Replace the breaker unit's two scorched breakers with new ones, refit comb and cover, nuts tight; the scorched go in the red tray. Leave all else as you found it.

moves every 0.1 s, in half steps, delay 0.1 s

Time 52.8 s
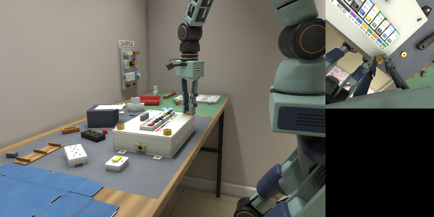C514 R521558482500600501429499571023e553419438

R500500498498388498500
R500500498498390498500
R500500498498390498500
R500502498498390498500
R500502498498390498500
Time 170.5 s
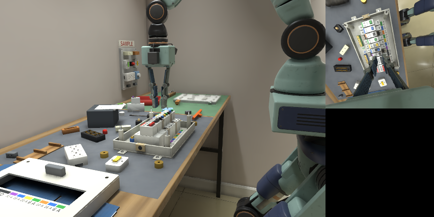C514 R493544455500600500594500466019e559417450

R502518502
R502524502
R500530502
R500532500
R500528500
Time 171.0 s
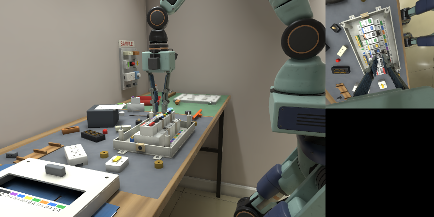C514 R494550455500600500594500466019e556419451

R500522500
R500514500
R500508500
hold
R500502500500500500481
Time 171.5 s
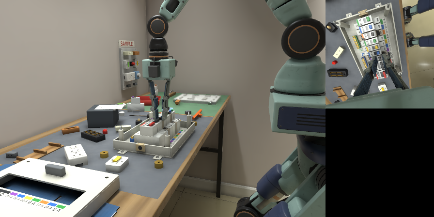C514 R494555455500600500594500466019e553421452

hold
hold
hold
hold
hold
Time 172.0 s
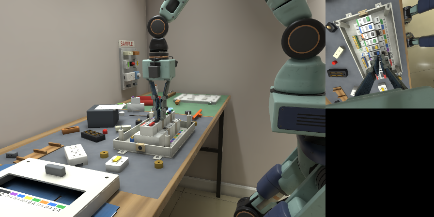C514 R494555455500600500594500466007e553421452

hold
hold
R500498500
R500496500
R500490500
R500484500
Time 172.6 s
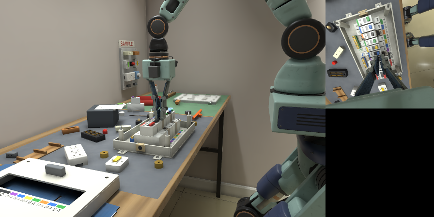C514 R494555455500600500594500466007e553421452

R500476500
R500478500
R498470500
R500458500
R500446502
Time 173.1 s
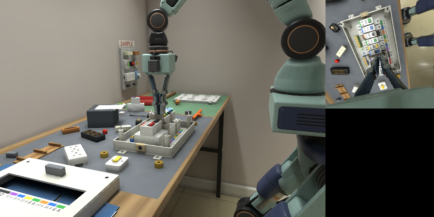C514 R494550455500600500594500466007e557419451

R500438500
R500438500
R500448500
R498462500
R500476500
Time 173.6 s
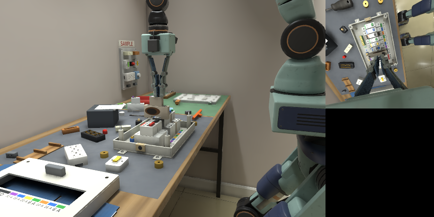C514 R494535455500600501594500466007e565414447

R500490500
hold
hold
R494500513
R489500532
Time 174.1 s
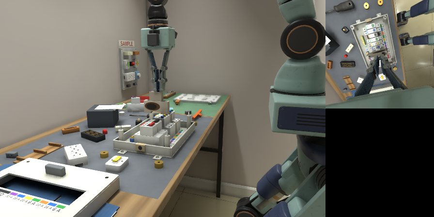C514 R494531455500600500594500466007e567414447

R481502558
R472504581
R464504597
R458504608500500502500
R459504612
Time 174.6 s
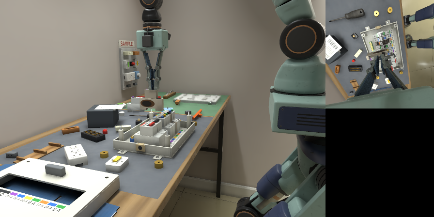C514 R487531472501600500594499466007e560418455

R462504609
R465504601
R467504588
R476502564
R486502539
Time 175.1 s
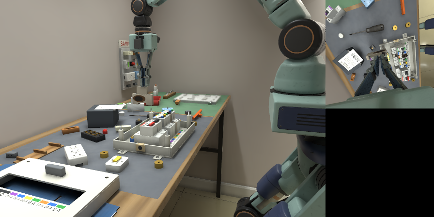C514 R477533500501600499594499466007e551429469

R493500517
hold
R500498500
hold
hold
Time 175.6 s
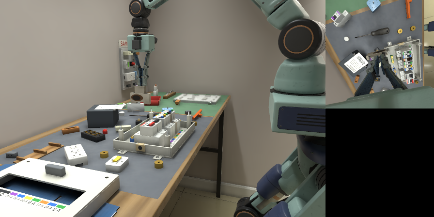C514 R475533505500600500594500466007e549432471

hold
B500499500
B501497500
B502494500
B503491500
B505488500
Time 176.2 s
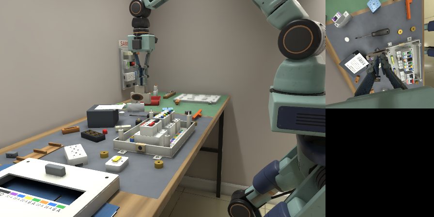C514 R475533507500600500594500466007e549432473

B506485500
B507482500
B507479500
B508476501
B509474501
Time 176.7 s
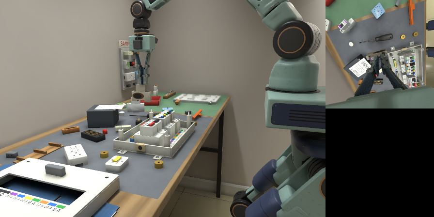C514 R475533515500600500594500466007e549432482

B511472500
B512470500
B512468500
B512467501
B512465501
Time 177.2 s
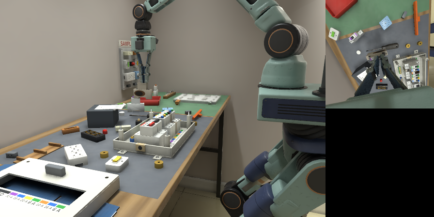C514 R475533533500600500594500466007e549432499

B513463500
B514462500
R500500500 B514461501
B514462501
B514461500
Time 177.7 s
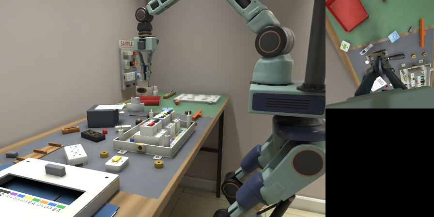C514 R475533554500600500594500466007e549432520

B514461500
B514461500
B514461501
B514462501
B514463500
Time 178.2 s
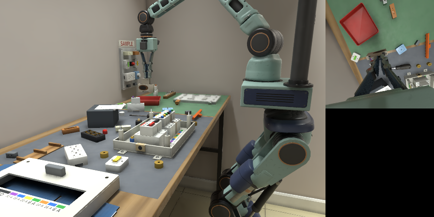C514 R474533576500600500594500466007e549432543

B513464500
B513466500
B512468501
B511469501
B510471500
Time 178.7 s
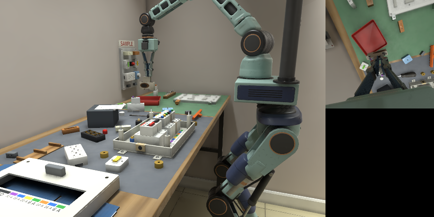C514 R474533595500600500594500466007e549432563

B510474500
B509476500
B508479500
B507481500
B506484501
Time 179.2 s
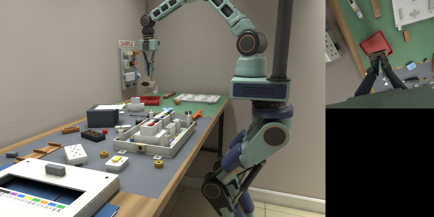C514 R474533612500600500594500466007e549432578

B504487501
B503490500
B503493500
hold
hold
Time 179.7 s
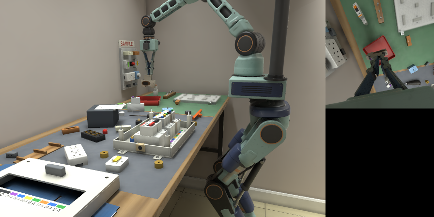C514 R474533619500600500594500467007e549432585

hold
hold
hold
R502500500
R504502499
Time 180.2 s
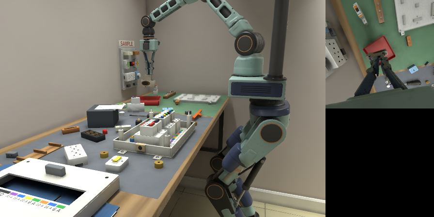C514 R474533618500600500594500467007e548432585

R506506499
R508510499
R510522498
R508536499
R506554499
